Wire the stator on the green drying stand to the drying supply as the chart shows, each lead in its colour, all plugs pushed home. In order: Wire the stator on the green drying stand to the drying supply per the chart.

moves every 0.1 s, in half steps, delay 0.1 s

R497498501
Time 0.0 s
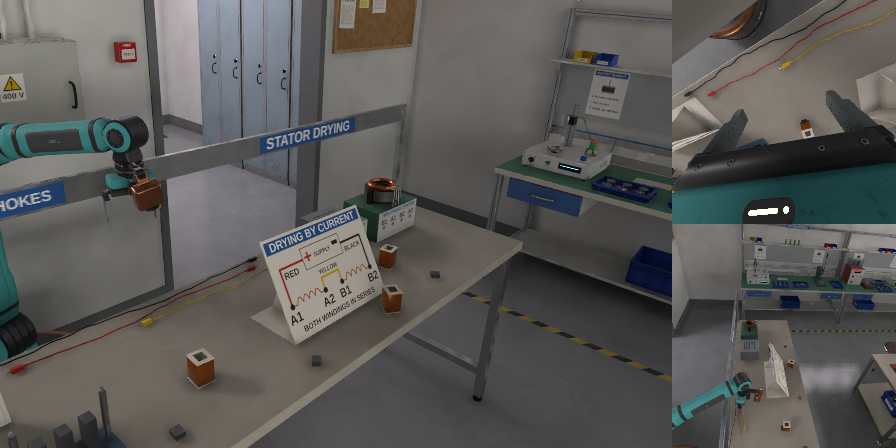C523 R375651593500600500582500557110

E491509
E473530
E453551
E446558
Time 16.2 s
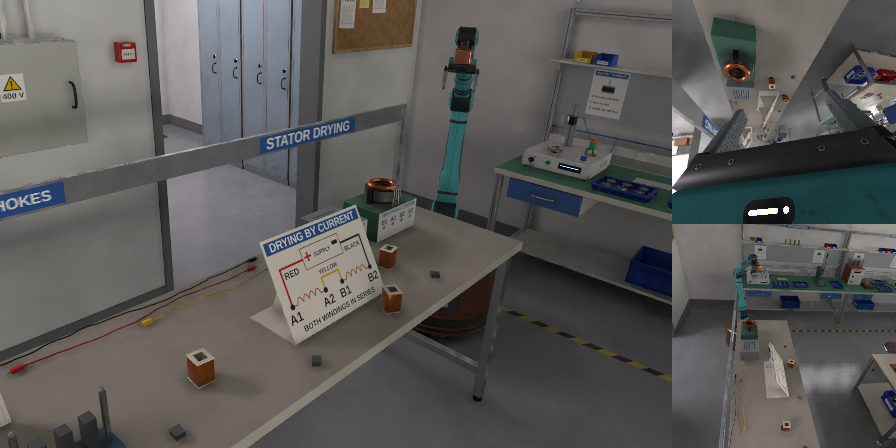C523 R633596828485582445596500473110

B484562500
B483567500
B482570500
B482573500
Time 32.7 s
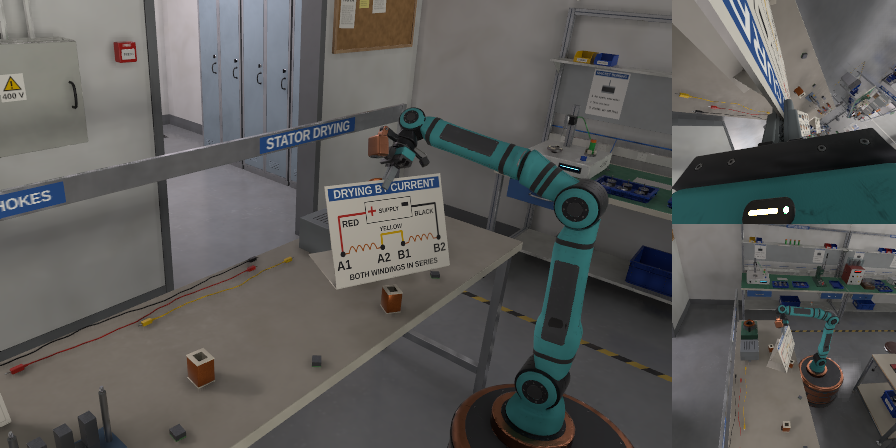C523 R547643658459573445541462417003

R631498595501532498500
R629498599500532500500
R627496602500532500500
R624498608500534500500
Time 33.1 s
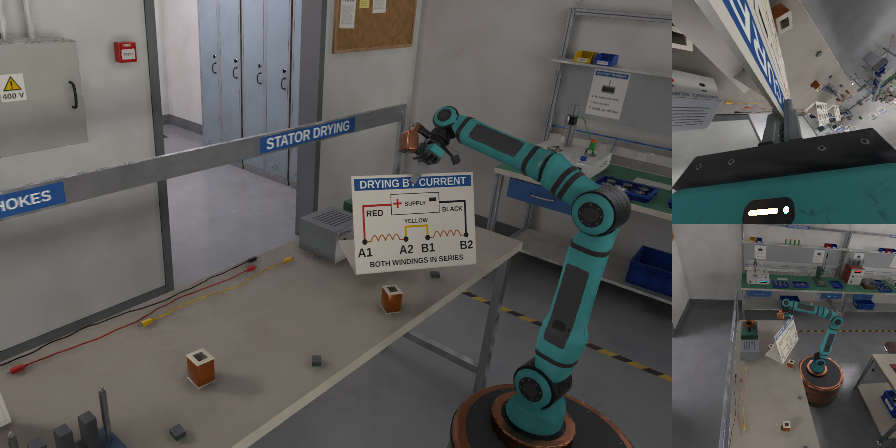C523 R570643675449573455524462411003

R623498611500534498500
R621498613500534498500
R620498614500532498500
R618498617500534500500
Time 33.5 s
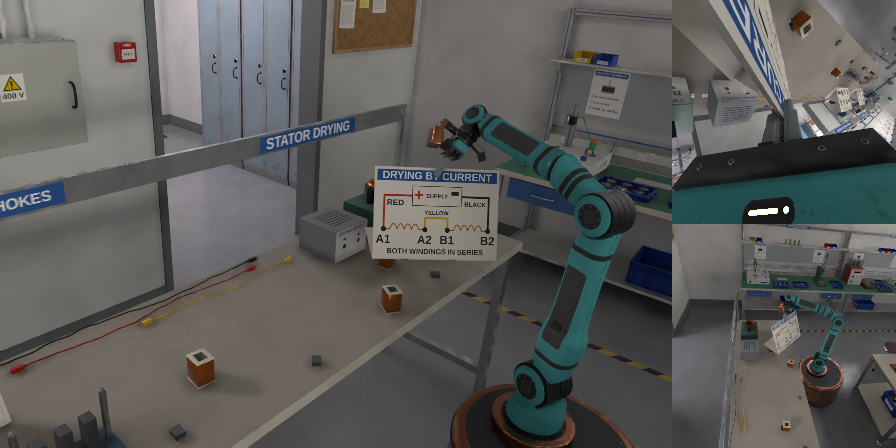C523 R592643694441574466505462408003

R617498619498534500500
R613498623498534500500
R611498626500534498500
R604498630500534500500
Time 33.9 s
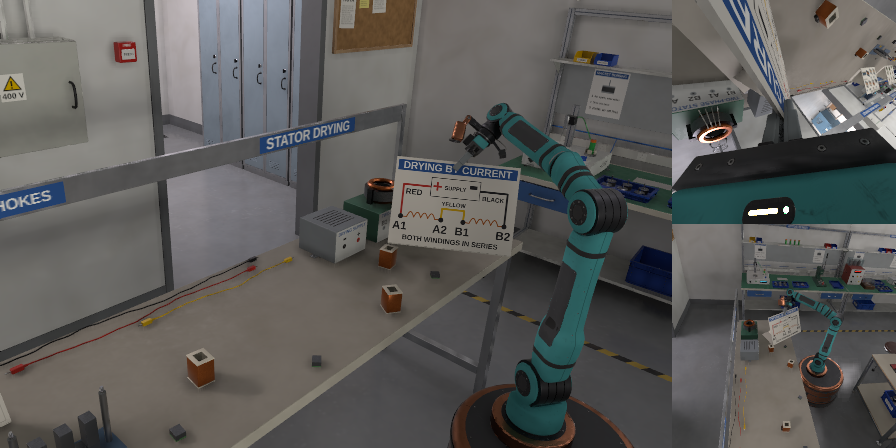C523 R613643715435573479486461409003

R602498632500534500500
R598498636500534500500
R595498640500534500500
R590498644500534500500
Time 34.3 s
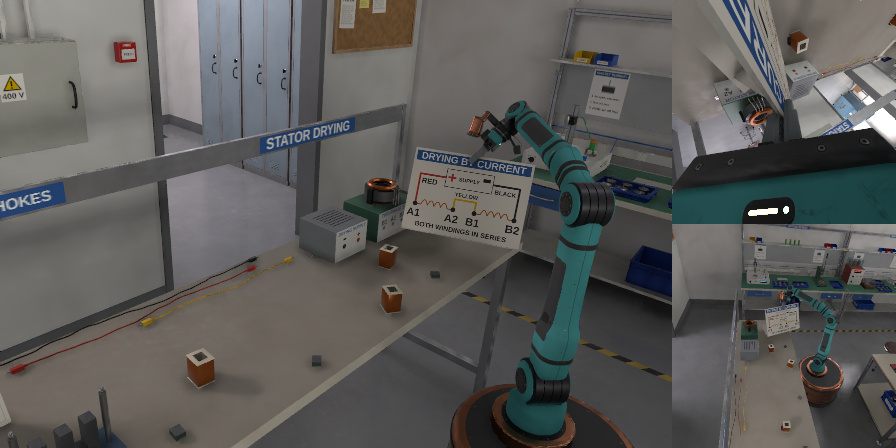C523 R631643738433573492468461414003

R587498645498534501500
R584500646500534500500
R580504641498532501500
R571522623497528502500
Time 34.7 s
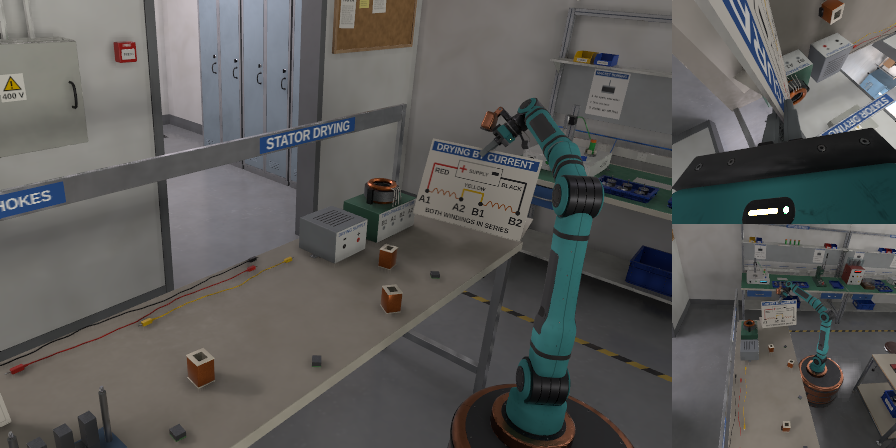C523 R647643764433574506450461422003

R561544599495522503500
R543564568494514505500
R529570541492506506500
R518574524492502507500
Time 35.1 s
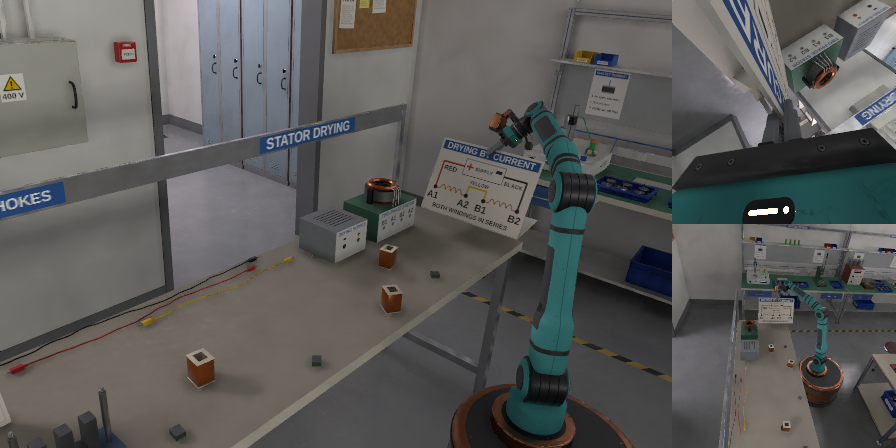C523 R658650783433573515440459431003

R515572517492500507500
R515570514492500507500
R513568512491500505500
R509558508494500505500
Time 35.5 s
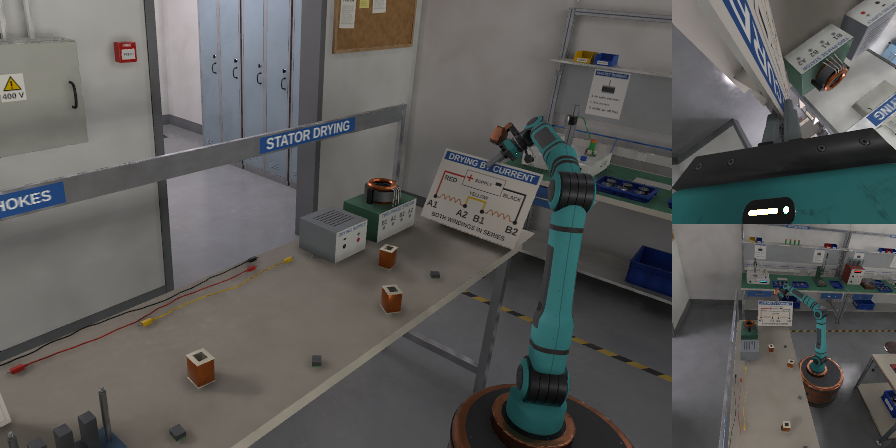C523 R661663787430570512442453433003

R504542502
R501520499499500501500
R500506497
hold
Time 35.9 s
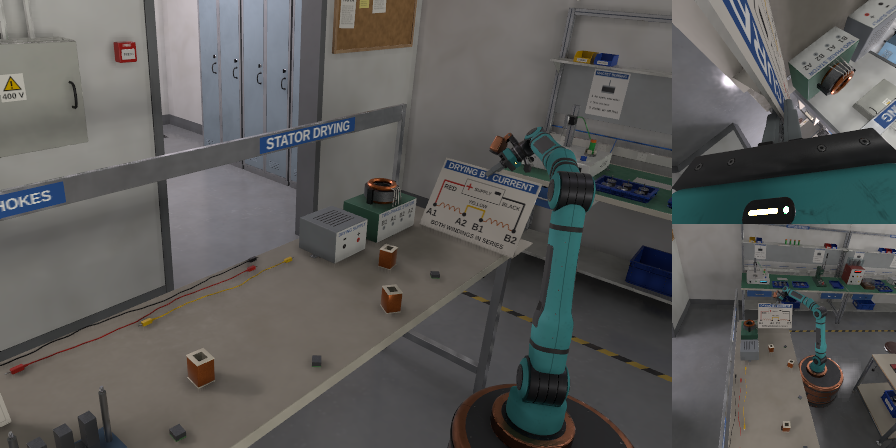C523 R662672788429569510442450435003

hold
R499500499501500501537
hold
hold
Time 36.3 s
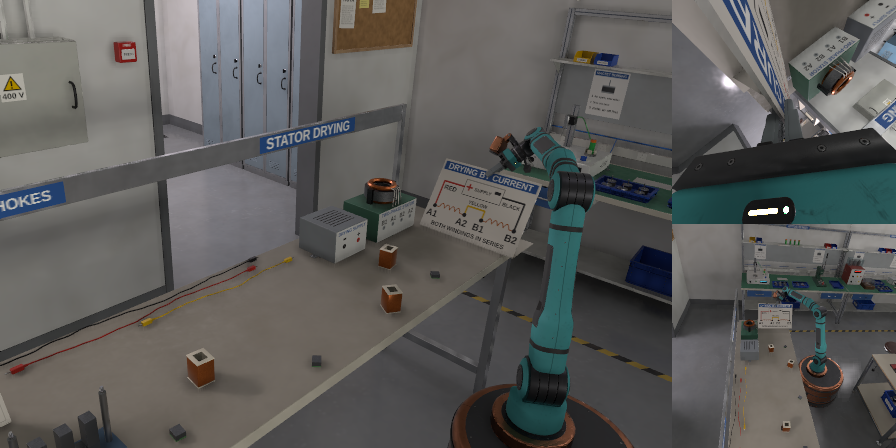C523 R662672788428569510443450435015

hold
R502494496502500499504
R509482498504500499500
R520468501509502498500
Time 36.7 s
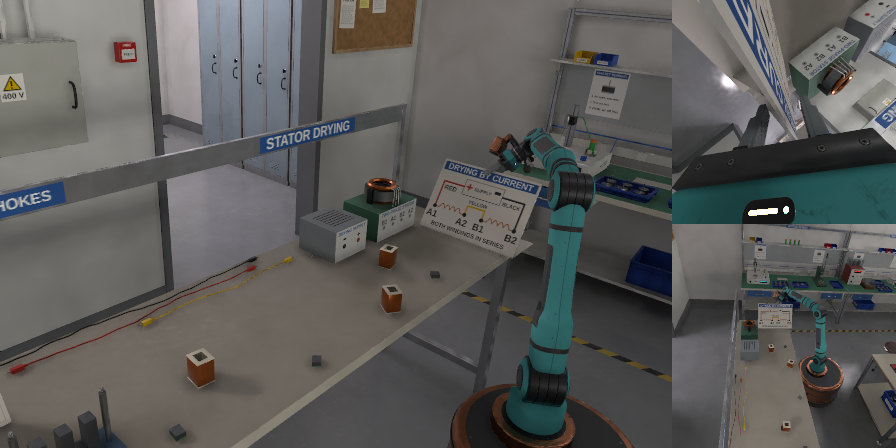C523 R662672788428569510443450435044

R534450502511504498500
R537442500514506495500
R514438488516510494500
R476444473517516493500
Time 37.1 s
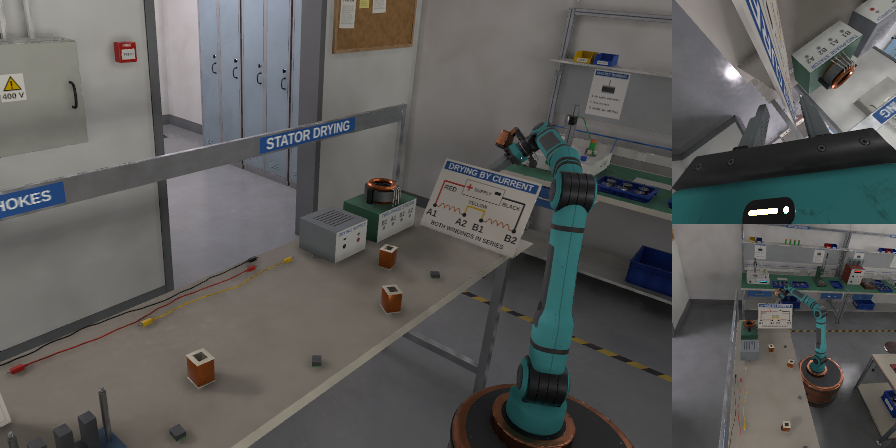C523 R668664789430569517440456433044

R429466457515522492500
R397490446509526492500
R378508441504526493500
R373514440504526493500
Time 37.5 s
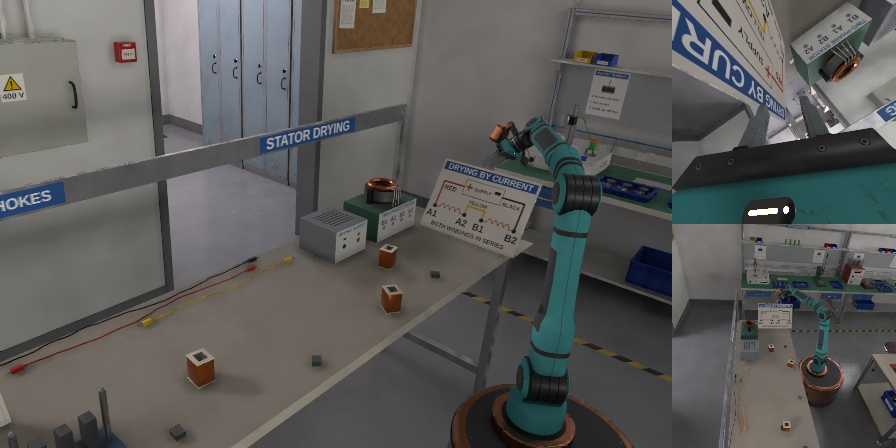C523 R655660782436571531430464439044

R373514440505526494500
R371514438505526494500
R372512438503528495500
R371514437502528494500
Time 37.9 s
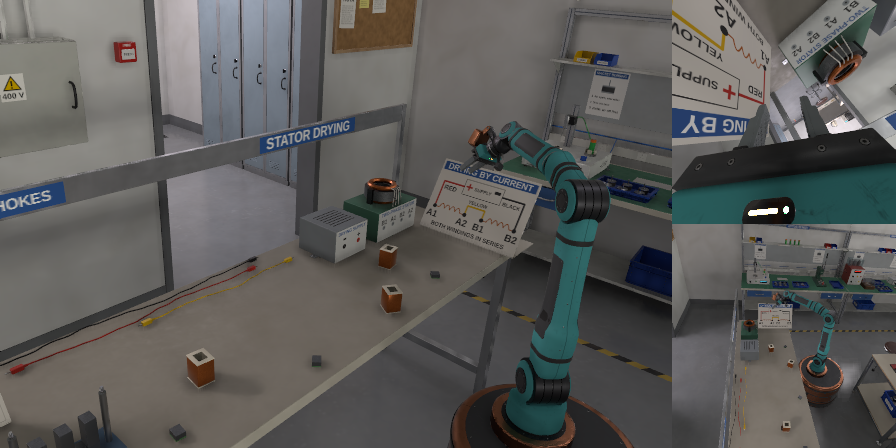C523 R633663772445572542420468450044

R374514439501528494500
R372514439502526492500
R374512440503526493500
R372512437502526494500
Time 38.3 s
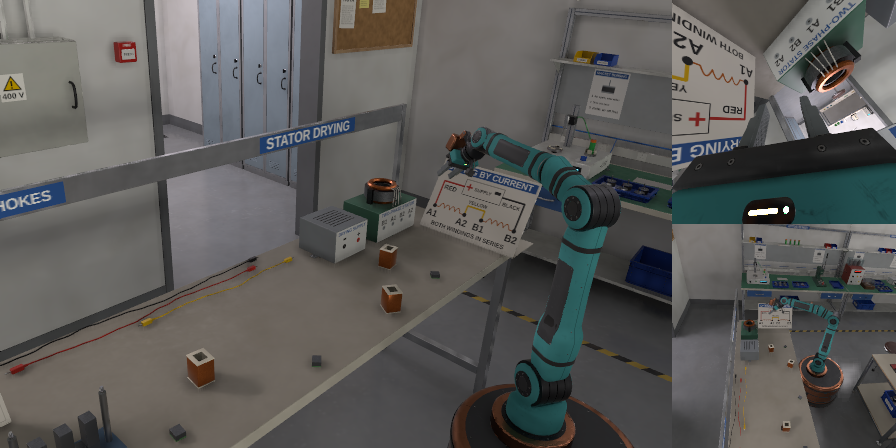C523 R610666762456574551411472464044

R374512437502528494500
R374512437500528494500
R374514439500528494500
R375514439499528494500
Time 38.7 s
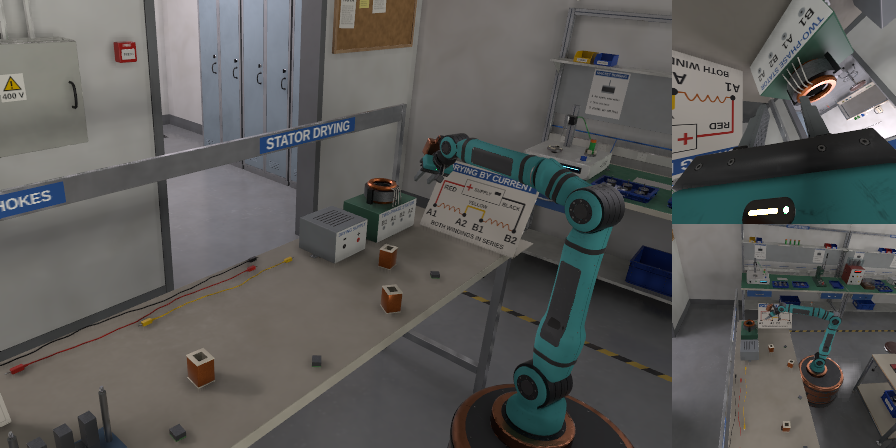C523 R588668751469575558405477480044

R375514439499530494500
R376512437499530494500
R376514437499530494500
R377518438498528494500
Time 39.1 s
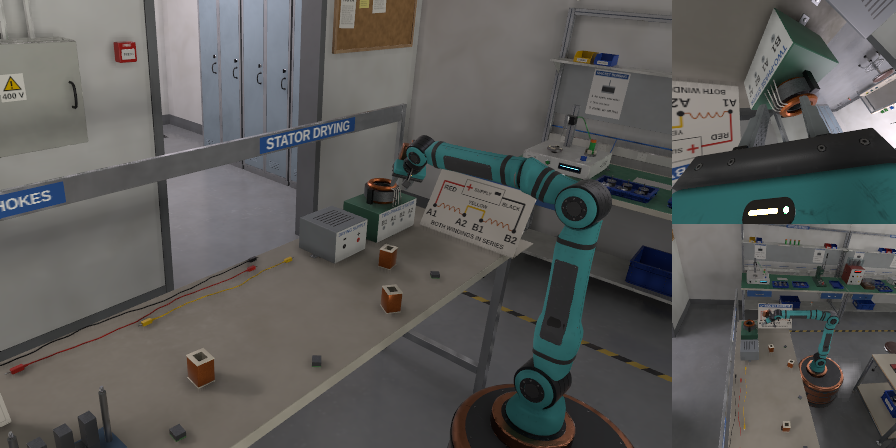C523 R566671740483577562402481497044

R376520440498528492500
R377524439498528492500
R377528440499528492500
R377534441499528494500
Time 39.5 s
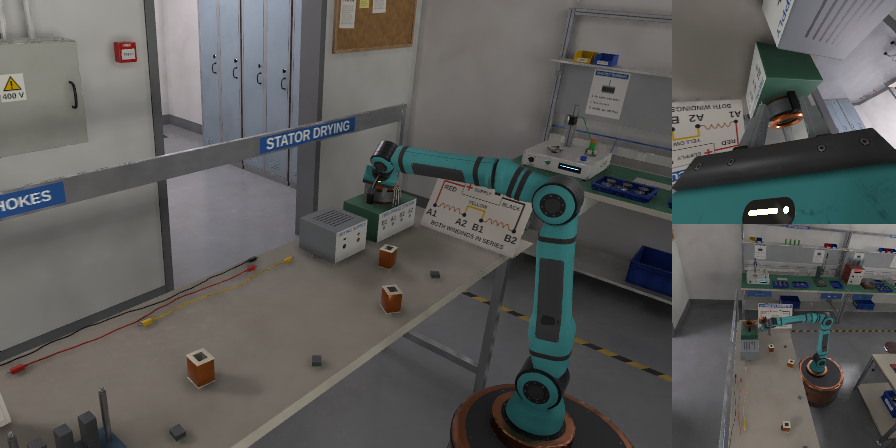C523 R543675730498577563402486515044

R378536442497526494500
R379542443497526495500
R381546442497526495500
R382550444496526495500
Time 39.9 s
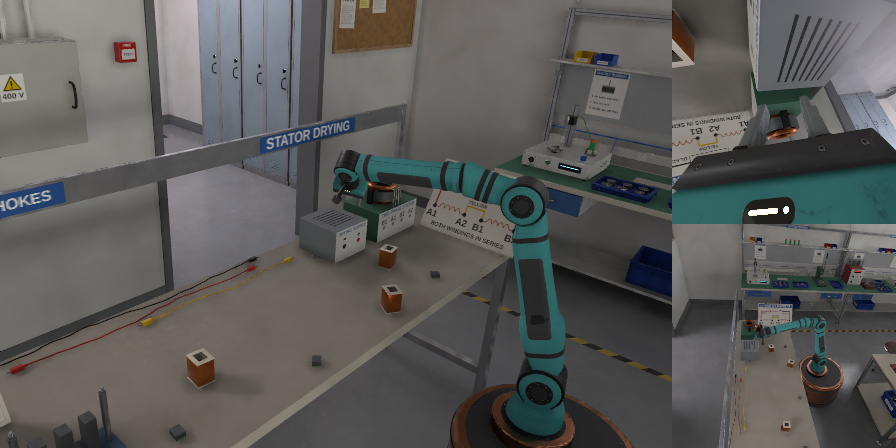C523 R521682719512578562406489531044

R385552445496524495500
R384556447496524495497
R387560447496524495497
R385562447496524495500
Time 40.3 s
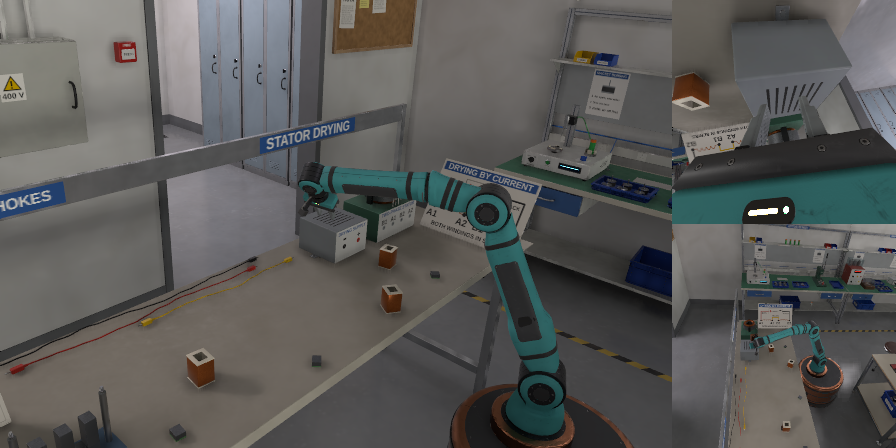C523 R500692709523578557411493545041

R387562450495522496500
R386562448497522495500
R392560450497522495500
R400556452497520495500
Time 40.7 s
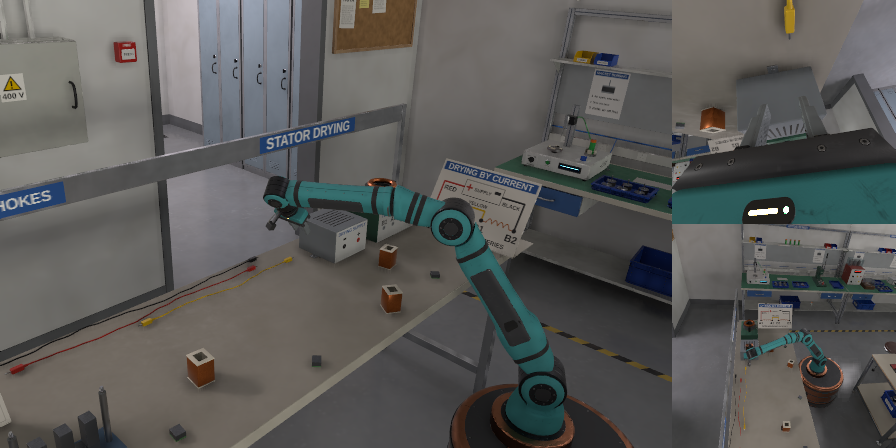C523 R479703700533579552418497558041

R420546462498516497500
R442532472498512497500
R470516486499508498500
hold
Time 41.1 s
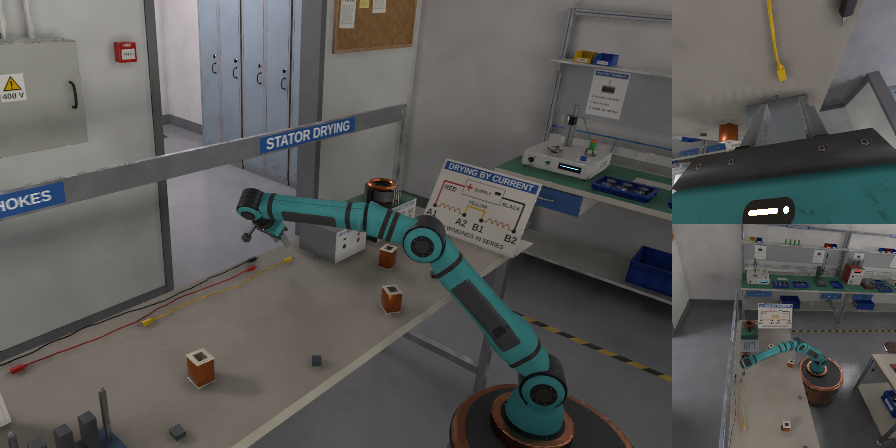C523 R465711694540579547424500565041

hold
hold
hold
R509516508
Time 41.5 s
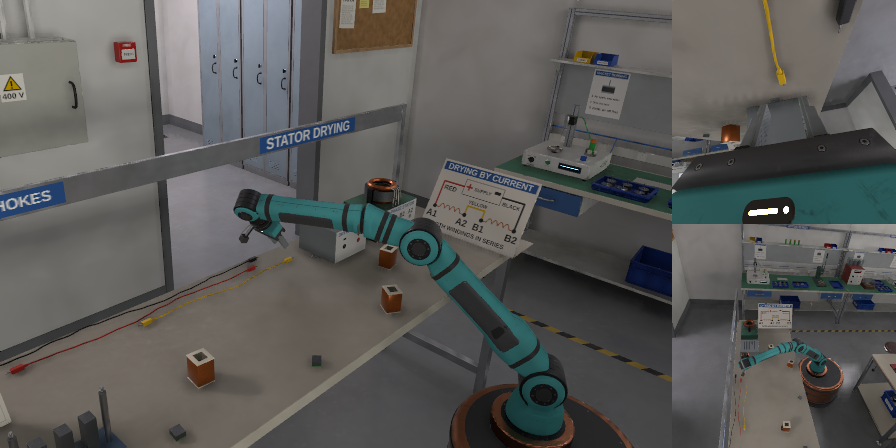C523 R464712693541579546425500566041

R517538517
R527566527
R531578532498502501500
R525574526
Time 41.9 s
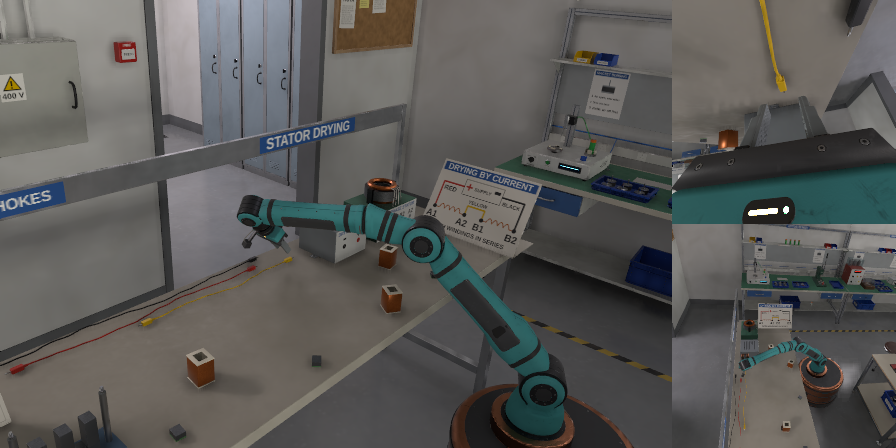C523 R467720697541579546425500566041

R517558517
R507532505
hold
hold
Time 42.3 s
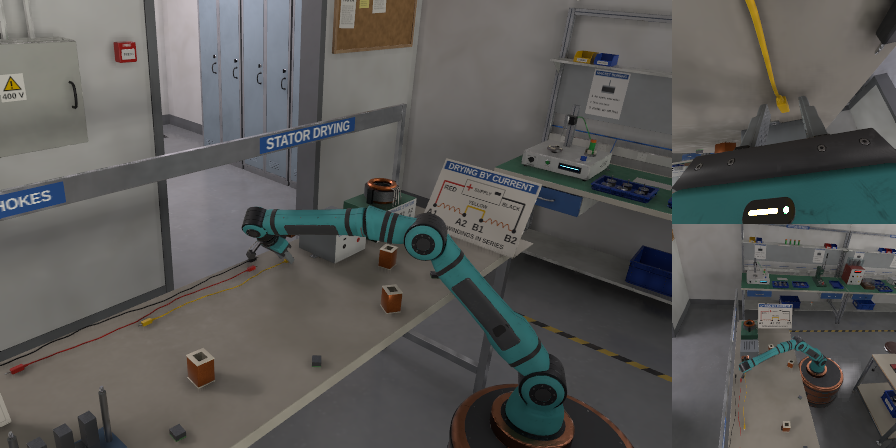C523 R469730700541579546425500567041

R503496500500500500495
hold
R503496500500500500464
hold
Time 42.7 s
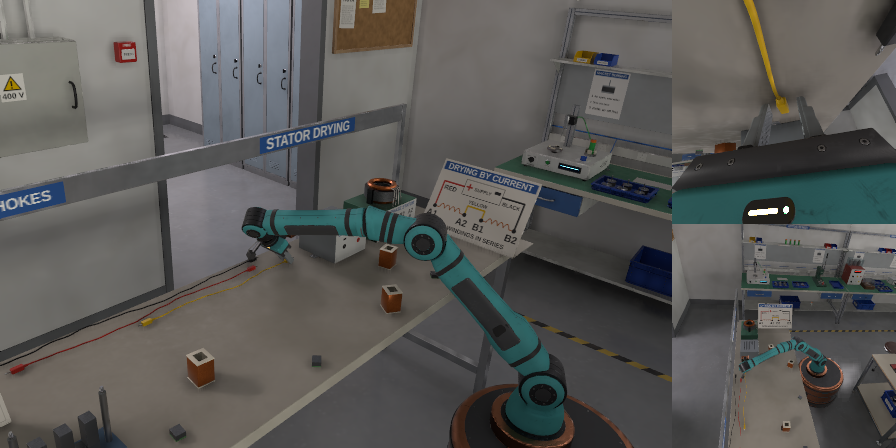C523 R469730700541579546425500567025

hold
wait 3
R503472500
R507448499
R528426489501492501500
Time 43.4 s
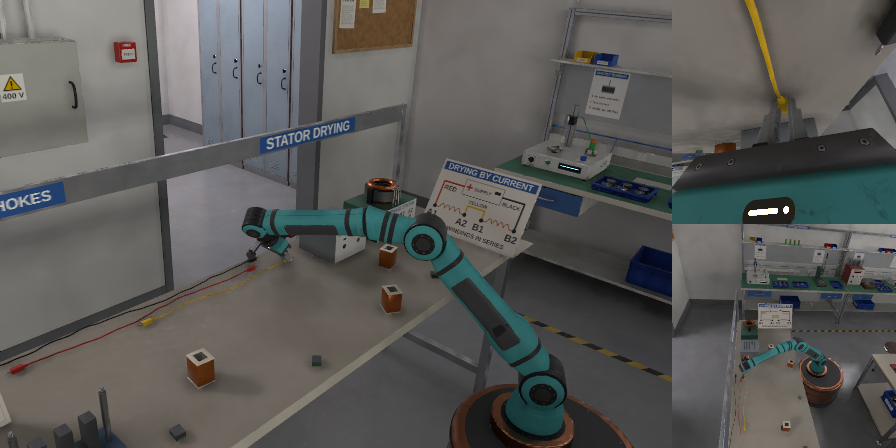C523 R469729700541579546425500567012

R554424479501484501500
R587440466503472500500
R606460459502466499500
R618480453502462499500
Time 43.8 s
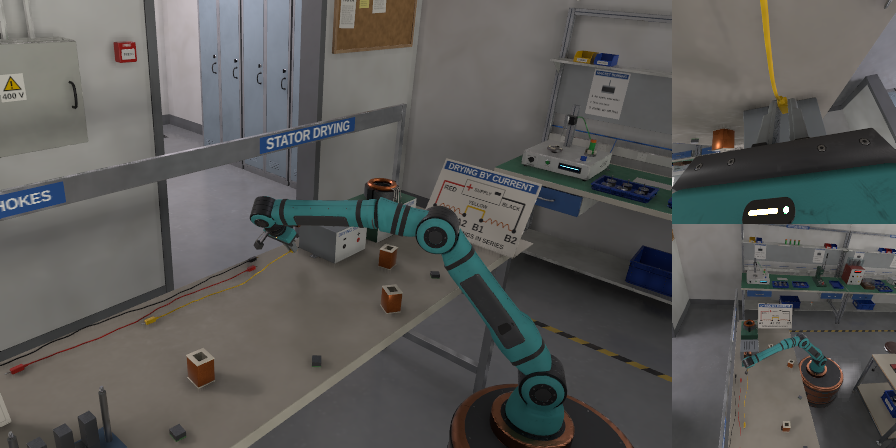C523 R477717697537579549420499560013

R620484453500462500500
R620486455500462500500
R622484458498464501500
R622484460500464500500
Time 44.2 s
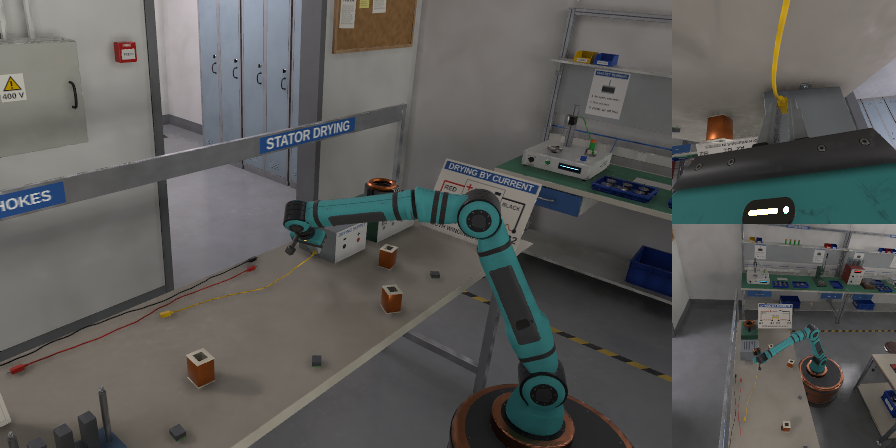C523 R498715689525578557408499540012

R625484464500466500500
R627486469500466500500
R628486474500466500500
R629486481500468500500
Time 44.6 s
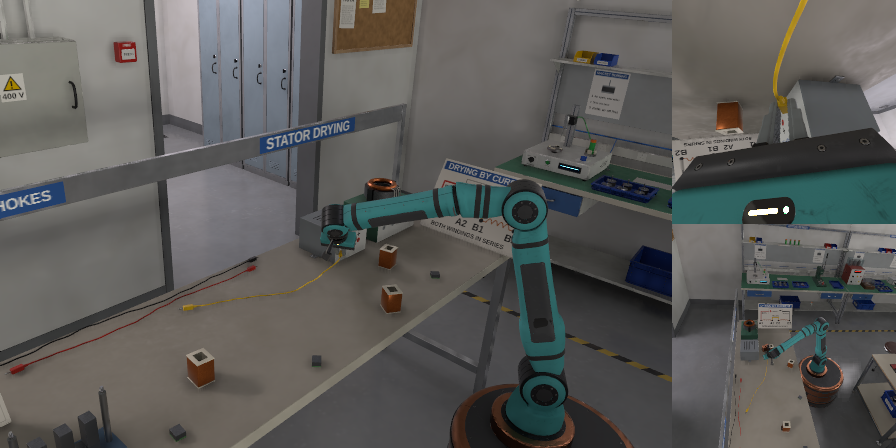C523 R519713682512578562402500519012

R629486484500470500500
R629486488500470500500
R630486494500470500500
R630488498500472500500
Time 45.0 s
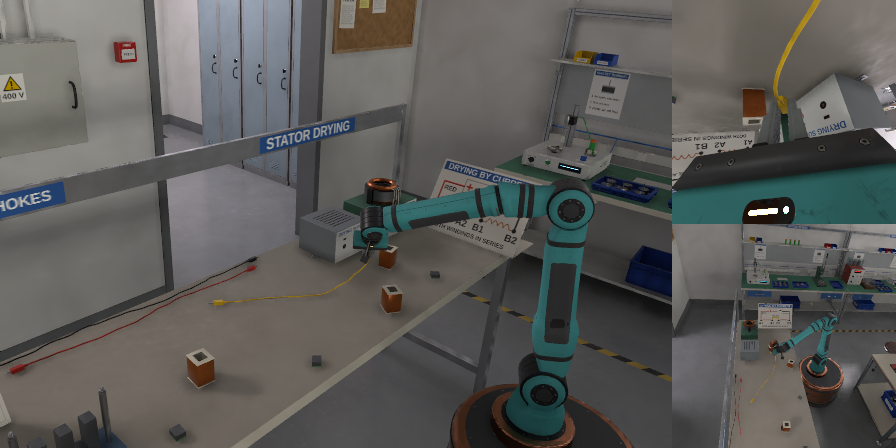C523 R542711680500578563400500500012

R630492503500472500500
R627500514500470500500
R621508531502466500500
R608522553502464500500
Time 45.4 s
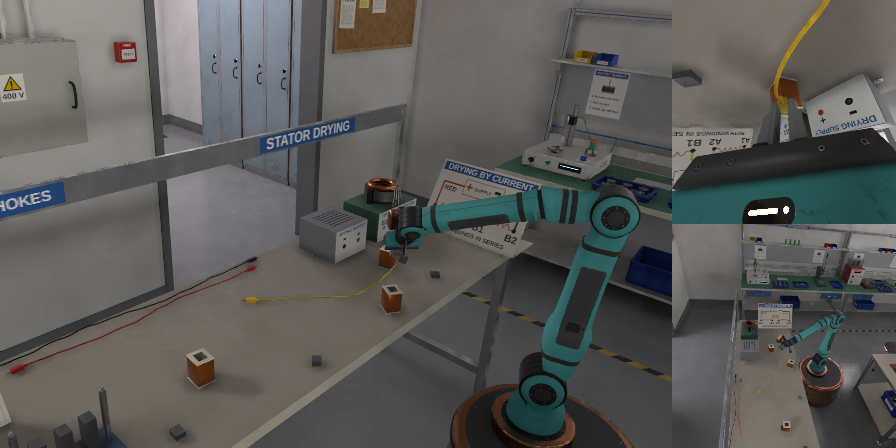C523 R564710680488578562402500482012

R596530571502462500500
R573530589502462501500
R549522604502462501500
R520510616502464501500
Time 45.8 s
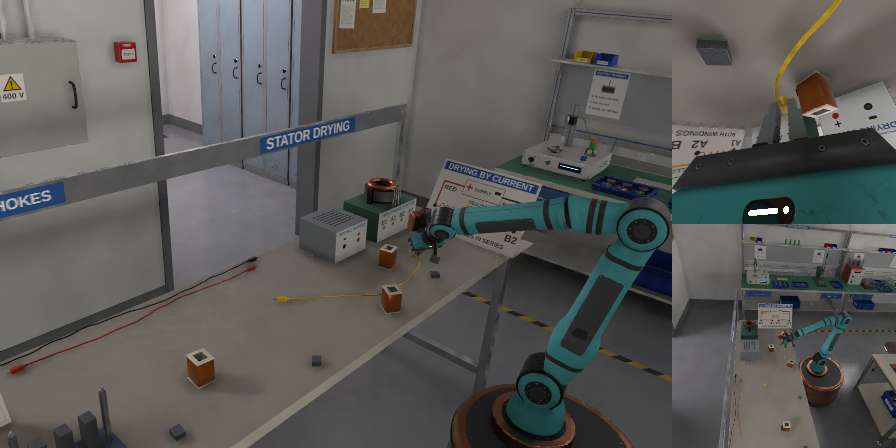C523 R582715691474577558409499459012

R498498625502466501500
R482490629502468501500
R476488630502468501500
R473488627503468500500
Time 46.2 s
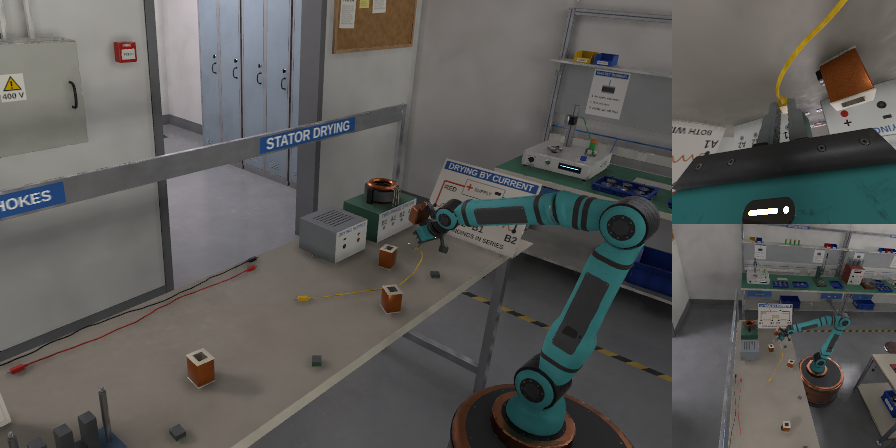C523 R583716713462577551420499441012

R473490622503470500500
R464500605503478500500
R455508585501486501500
R453514561
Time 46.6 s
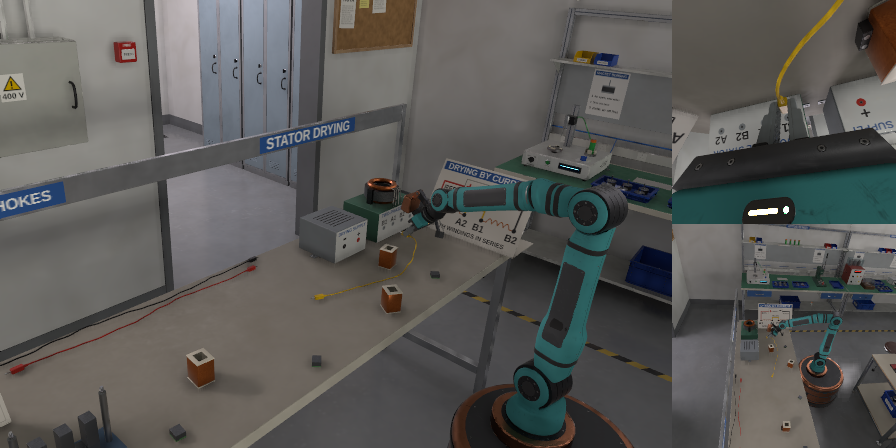C523 R578715734453577544431500427012

R457514542501496501500
R472510525
hold
hold
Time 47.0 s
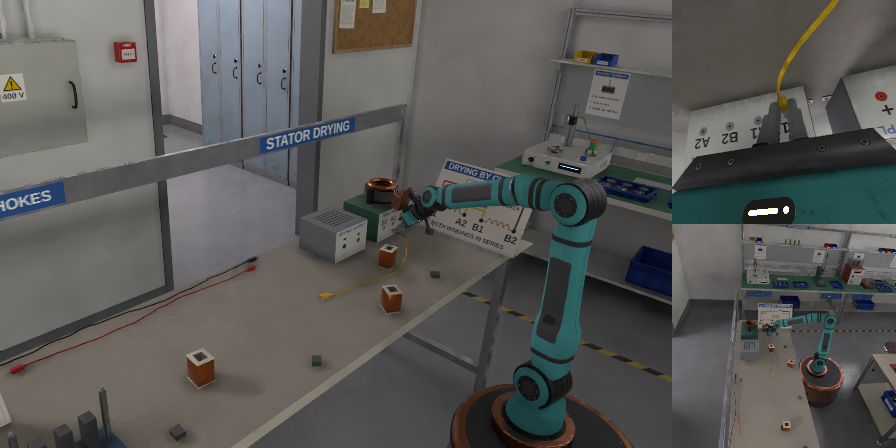C523 R570718744452577542434500425012

hold
hold
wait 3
R499496498
hold
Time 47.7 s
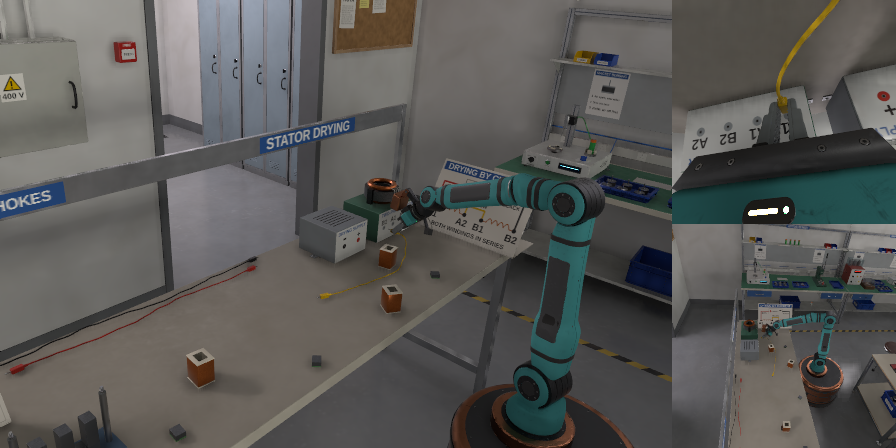C523 R570718744451576542434500425012

hold
R500498497
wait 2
R491500508
R483502517
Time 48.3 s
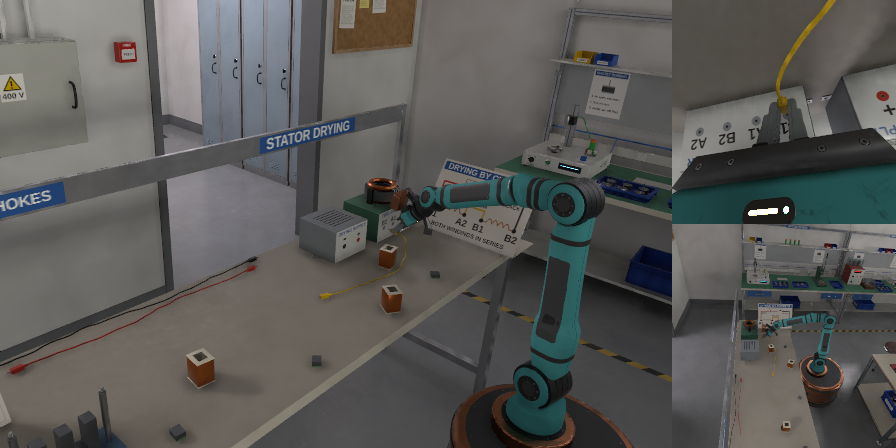C523 R569718744451576542434500425012

R479502521
R482500519
R485496513
R485496513
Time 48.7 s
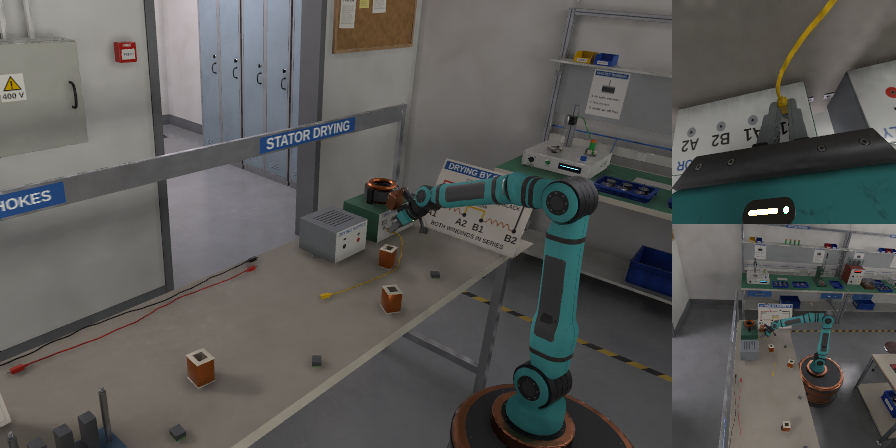C523 R566718748452577542434500425012

R485498513
R483498515
R485498513
R483498515
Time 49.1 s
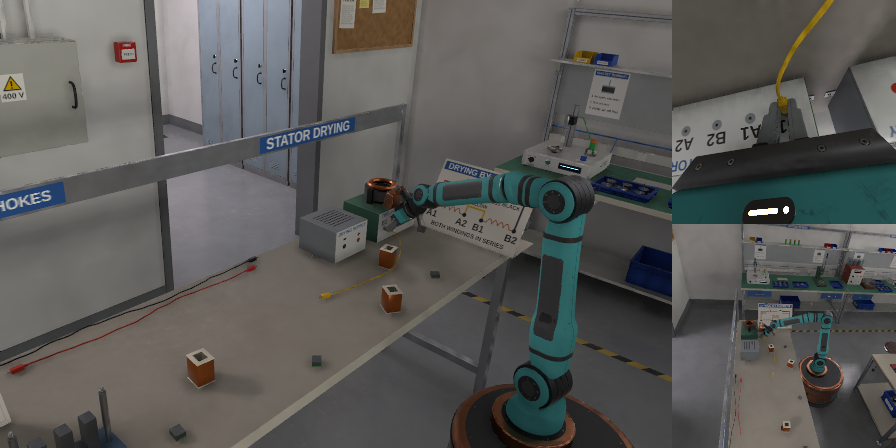C523 R564718749452577542434500425012

hold
hold
R494498502
R497498500
R500498497
